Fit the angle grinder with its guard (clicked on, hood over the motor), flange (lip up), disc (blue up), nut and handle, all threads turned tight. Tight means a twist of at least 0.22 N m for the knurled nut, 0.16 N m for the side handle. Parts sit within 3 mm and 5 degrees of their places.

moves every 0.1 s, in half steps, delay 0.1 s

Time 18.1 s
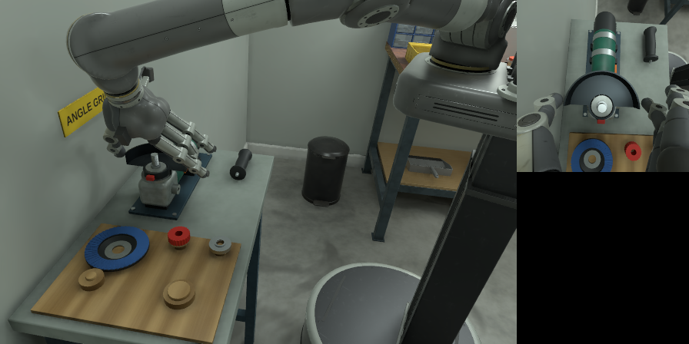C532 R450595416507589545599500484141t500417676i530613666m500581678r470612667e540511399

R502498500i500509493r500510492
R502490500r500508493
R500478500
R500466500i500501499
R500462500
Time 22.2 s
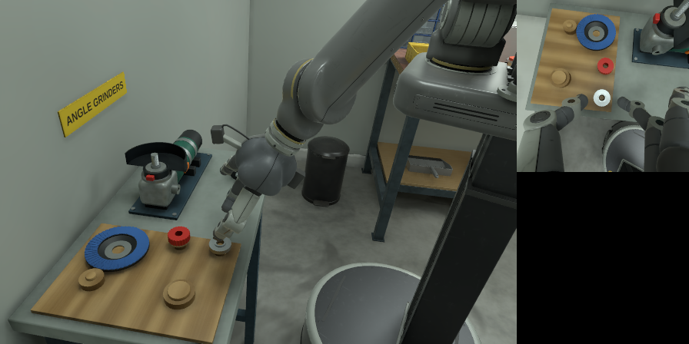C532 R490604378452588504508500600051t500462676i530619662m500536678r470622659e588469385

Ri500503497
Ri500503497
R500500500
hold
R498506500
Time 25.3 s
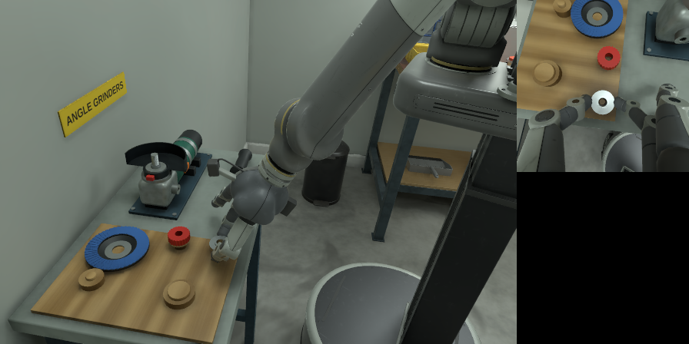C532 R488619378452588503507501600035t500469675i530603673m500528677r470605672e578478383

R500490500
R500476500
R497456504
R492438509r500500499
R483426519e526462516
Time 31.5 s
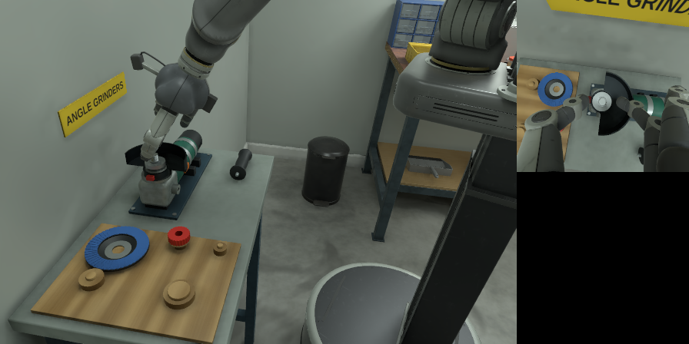C532 R451588415452587503507501600047t500464676i530614666m500534678r470621660e559463411

Ri500505496
Rt500497502m500503501
Rt500483505i500505496m500516504
Rt500463505i500505496m500536504
Rt500452500i500505496m500548500
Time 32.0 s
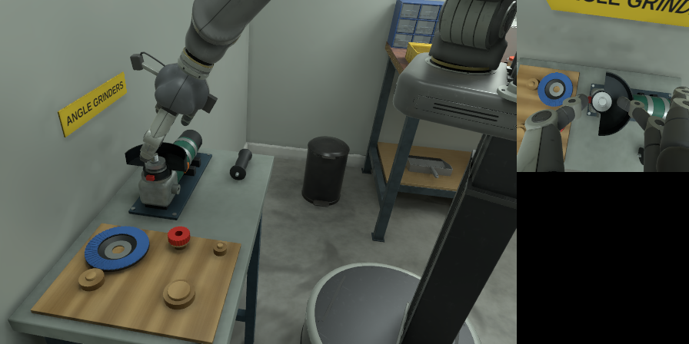C532 R451588415452587503507501600056t500460678i530620661m500539680r470624657e559463411

Rt500462497m500540496
hold
Rt500486496i500502498m500509497
hold
Rt500495498
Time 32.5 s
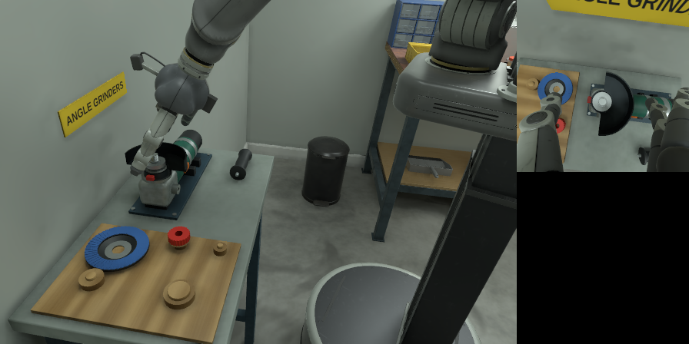C532 R451588415452587503507501600152t500412678i530623659m500589679r470624657e559463411

R500498500t500507499i500502498m500492500
R500496500t500511500m500489500
R500494500t500510499m500489499
R502494500500502500500t500509499m500490499
R502492498t500508499m500489499
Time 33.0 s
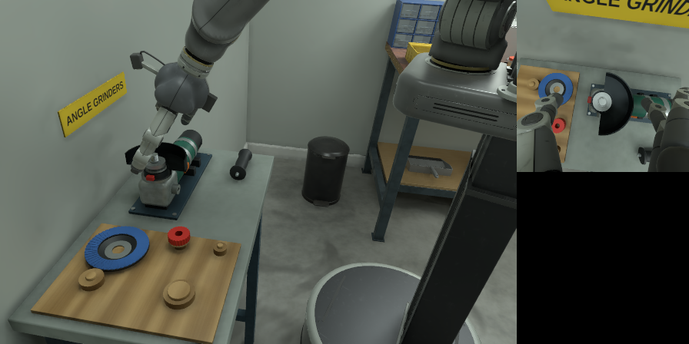C532 R451587415452587503507501600138t500418677i530622659m500579679r470624657e560463411

R500488498500504498500t500507500m500488500
R500484498t500507500m500488500
R503484494500504498500t500507500m500487501
R503482492501506496500t500507499m500488500
R504482487501508496500t500508499m500488500
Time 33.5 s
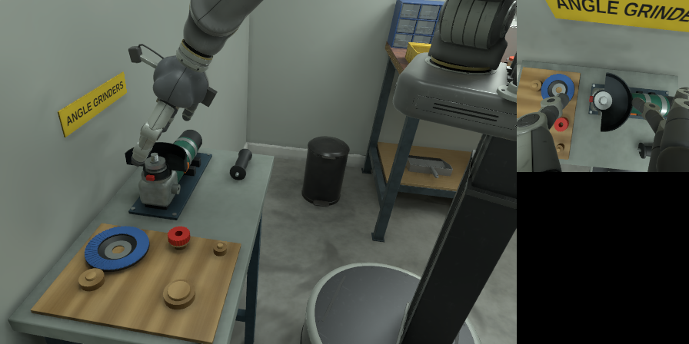C532 R451584414453588505511500599110t500429676i530622659m500562678r470624657e562463408

R507484483501510496500t500508499m500488499
R510486477499512496500t500509500m500488494
R509490473499512496500t500510500m500488488
R509498469499514494500t500510500m500487483
R511504469499514494500t500510500m500489488
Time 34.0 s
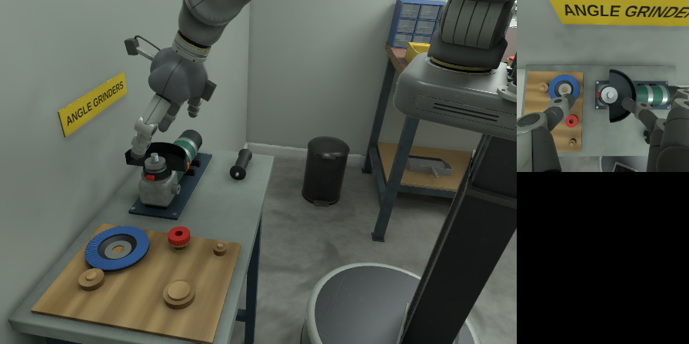C532 R453580409457590508520501598082t500438676i530622659m500544675r470624657e567465401

R509506469499514494500t500510499m500490494
R509510471499516494500t500512491m500497498
R507512473499516494500t500512487m500496499
R507514473497516493500t500512484
R504514474497516493500t500511489m500498500
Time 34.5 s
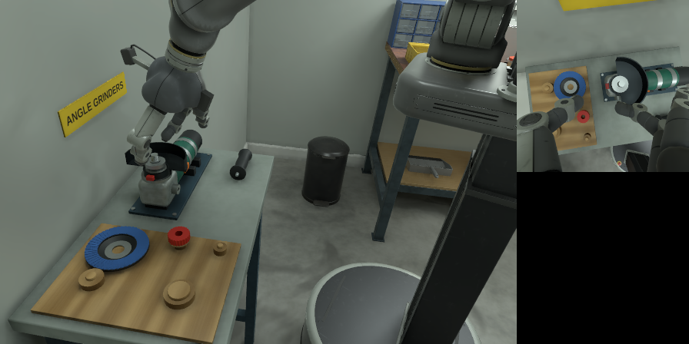C532 R456582401464592513534500594052t500455672i530622659m500530660r470624657e568472394

R504516476497514493500t500509494
R504518476497514493500t500502502m500498500
R502518478497516495500t500497505i500501499m500494498r500497503
R502518478497516495500t500498500i500503497m500501500r500501500
R501520480495516493500t500501498i500503497m500502501
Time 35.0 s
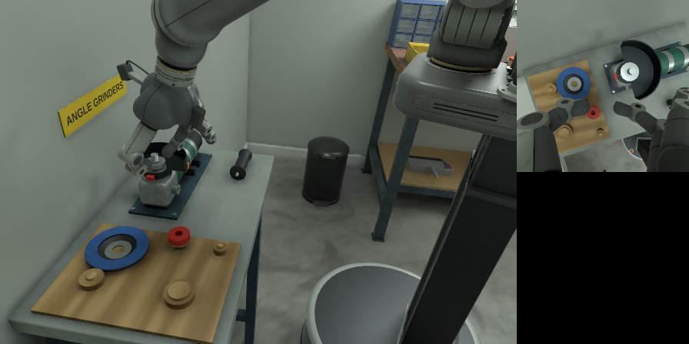C532 R457587393472595516549500587036t500467660i530622660m500526660r470624657e566479390

R499522482495516493500t500501497i500502498m500498499r500499500
R497522481497514495500t500504499i500505496m500501501r500501499
R497524481497514495500m500501500r500502498
R497524483495516495500i500504497r500503497
R494526485495516495500r500504496
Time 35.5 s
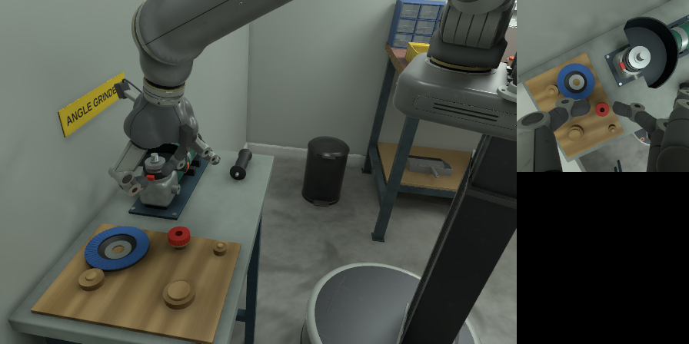C532 R457592388479596516561500579034t500468658i530623659m500526660r470621660e561487389

R492528487495514495500
R490528486495514495500
R488528488495514495500
R487526492495512495500
R487526496496512497500
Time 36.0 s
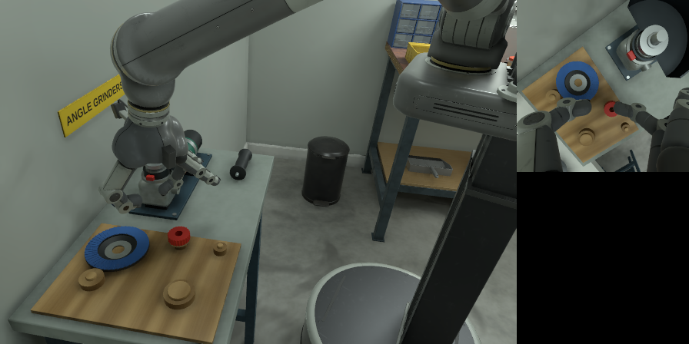C532 R455601384487598515573500568034t500470658i530624658m500527660r470622660e554495390

R488522496496510497500
R488518498496508499500
R488516500498506500500
R490514500498504500500
R490512500498504500500
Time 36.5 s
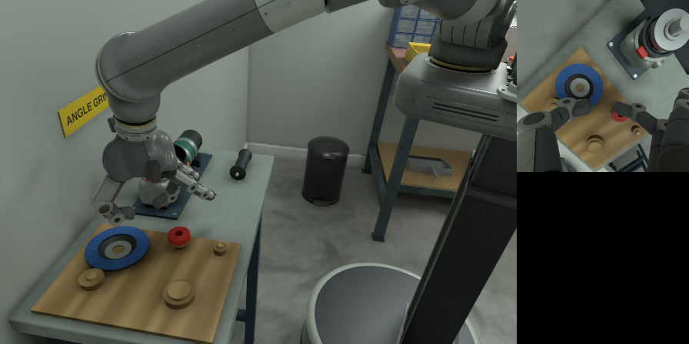C532 R451607383491599513579500561034t500470658i530624658m500527660r470622660e548502392

R492510501
R494508501498502500500
hold
R498502502
R498502500
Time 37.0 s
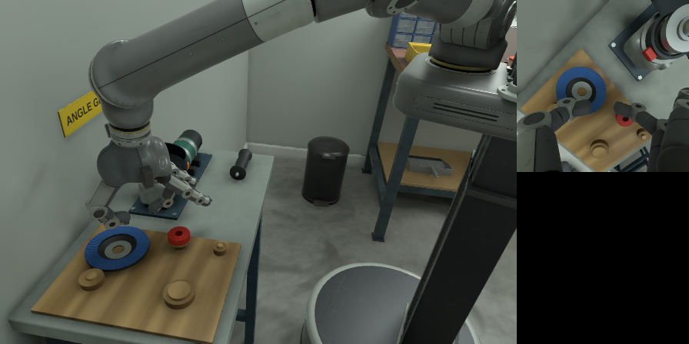C532 R449609383491599512581500559034t500470658i530624658m500527660r470622660e546505394

R500502500
hold
hold
R500506500
R500516500
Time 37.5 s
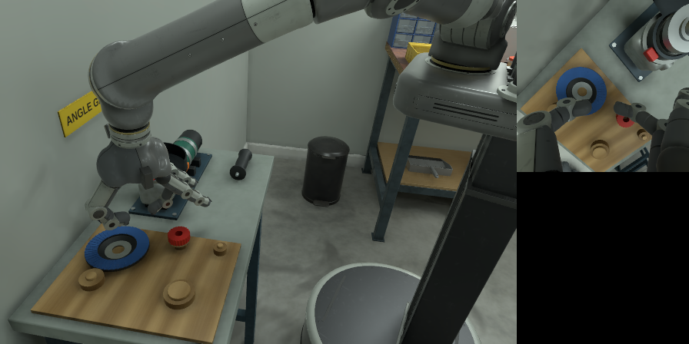C532 R449610383491599512580500559034t500470658i530624658m500527660r470622660e545506394

R500530502498502498500
R500540502
R500544502
R500540500
R500528500
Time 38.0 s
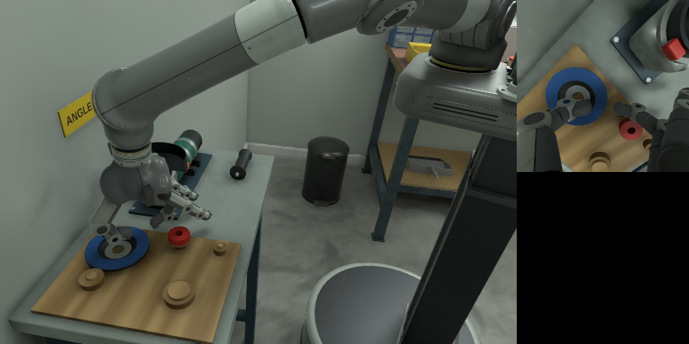C532 R449620383493599511581499559034t500470658i530624658m500527660r470622660e543512395

R500518500
R500508500
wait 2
Rt500504499m500496500r500503497
Rt500505499m500495500
Rt500505500
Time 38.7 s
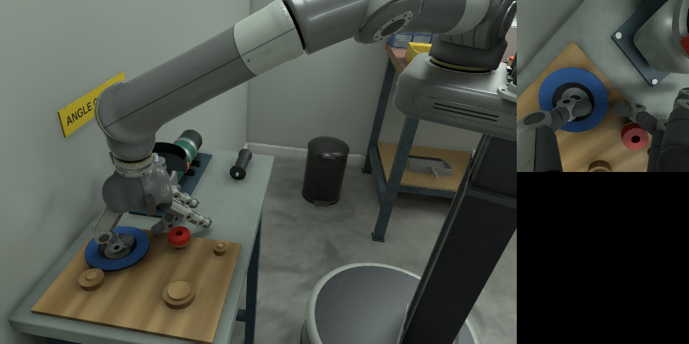C532 R449623383492599511581500559034t500470658i530624658m500527660r470622660e543515395

Rt500499500m500495500
Rt500497500m500495500
Rm500495500
Rm500495500
Rm500495500
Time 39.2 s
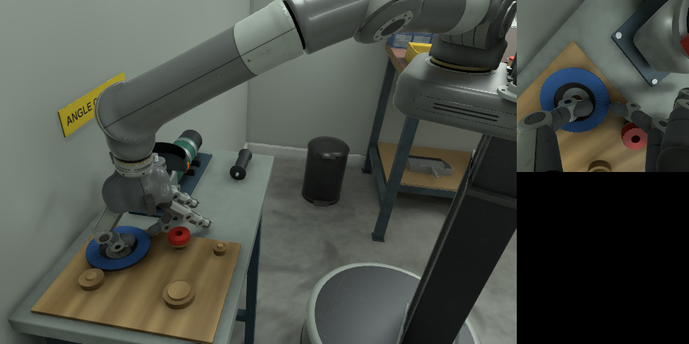C532 R449623383492599511581500559024t500471658i530624658m500519660r470621661e543515395

Rm500495500
Rt500503500m500499500
Rt500506499i500499500m500497498r500503498
Ri500497502m500497498r500501499
Rt500505499i500497503m500495498r500499501
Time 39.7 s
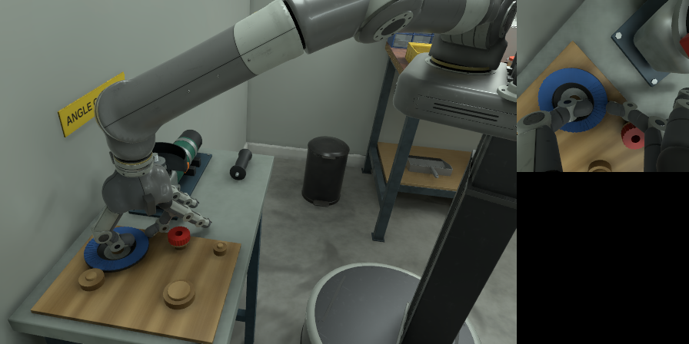C532 R449623383492599511581500559020t500472658i530623658m500515660r470621660e543515395

Ri500499501m500494497r500496503
Rt500504499
Rt500504499i500501499m500494497
R500500500t500505499i500499501m500493497r500494504
Ri500498502m500492496r500493505
Rt500506498i500498502m500491495r500492505
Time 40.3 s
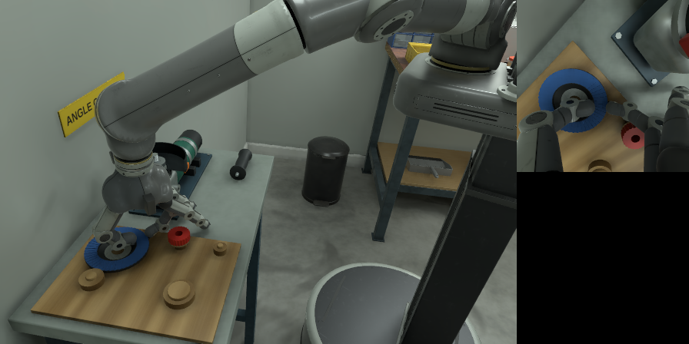C532 R449623383492599511581500559017t500475657i530617664m500515660r470617663e543514395

Rt500506498i500496503m500489495r500492505
Rt500505498i500495503m500492496r500492505
R500492500i500495503m500491496r500492505
R500482500t500506498i500495503m500490495r500492505
R500466502t500505498i500492505m500492496r500491504
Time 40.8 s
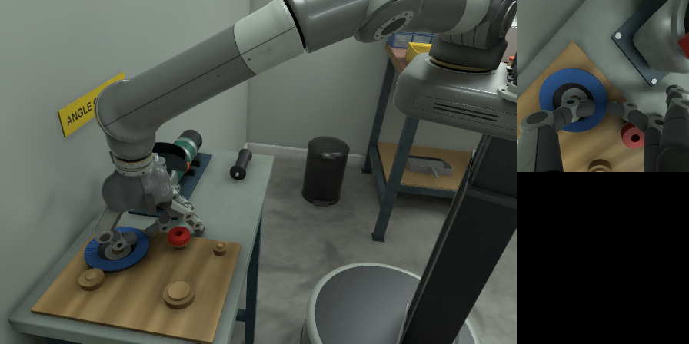C532 R449622383492599511581500559016t500476658i530610668m500515661r470605671e543514395

R500456500i500492505
R500462500i500493504r500495502
R500474500t500506497
R500486500t500507496i500497501m500492496
Rt500508496i500497501m500490495
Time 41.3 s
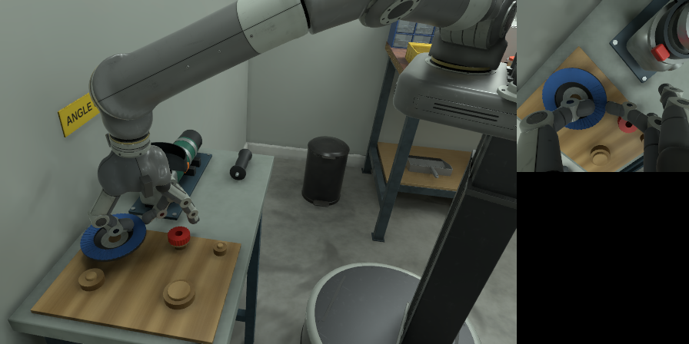C532 R449614383492599511581500559016t500475659i530601674m500514660r470595676e544509395

Rt500509495i500497501m500489494
Rt500510495i500496502m500488494
Rt500510494m500486493
R502490502500504500500i500497501
R502480502500510502500
R501466504498518502500m500487493
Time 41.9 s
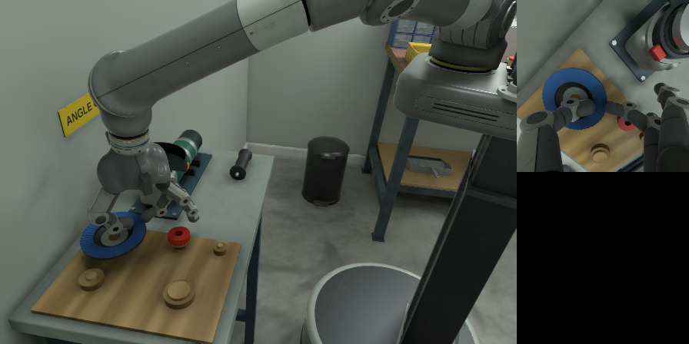C532 R449613383493599511581500558016t500475659i530596676m500514660r470595676e544508395

R503458507498524502500
R506454513500532502500
R509454518500536502500
R509456522498538502500
R510462524498538502500
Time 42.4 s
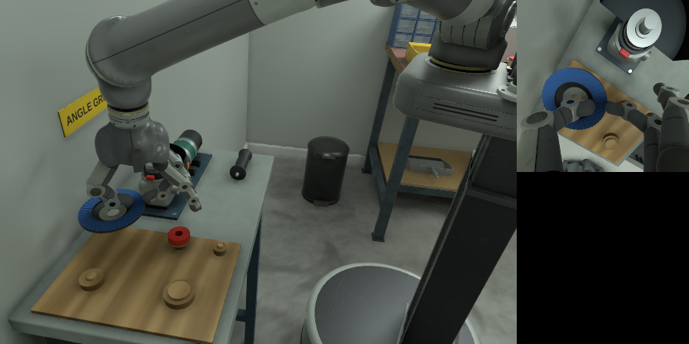C532 R450601385493599512594502535016t500475659i530594676m500514660r470595676e547501394

R510468524499538504500
R512470524499538504500
R513472529500538502500
R513472533500538502500
R515476533500538502500
